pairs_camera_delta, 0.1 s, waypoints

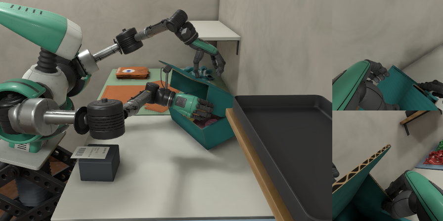R 160 -14 1135, 83 21 52, 48 21 -85, 0, tips 13 37 125, 21 50 125, 5 50 123, -12 54 121, -27 50 110. L 154 -135 1141, 6 91 41, -100 8 -3, 65, tips 14 -8 125, 21 -87 126, 4 -88 125, -12 -88 122, -27 -86 110. Base. Camera 1418, 0 -92 -40

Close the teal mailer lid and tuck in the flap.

R: position x=+0 y=-1 z=+0 rotation rx=-0.1 ry=-0.3 rz=+0.6 thumb thumb_x=+4 thumb_y=+19 thumb_z=-7 index index_x=-1 index_y=-12 index_z=-6 middle middle_x=+0 middle_y=-1 middle_z=+0 ring ring_x=+0 ring_y=+0 ring_z=+0 little little_x=+0 little_y=+1 little_z=+0 | L: position x=+1 y=+2 z=+1 rotation rx=+0.4 ry=+0.6 rz=-0.9 grip=+2 thumb thumb_x=+0 thumb_y=+1 thumb_z=+0 index index_x=+0 index_y=+0 index_z=+0 middle middle_x=+0 middle_y=+0 middle_z=+0 ring ring_x=+0 ring_y=-1 ring_z=+0 little little_x=-1 little_y=-3 little_z=-1 | base forward=+0 left=+0 turn_left=+0.0
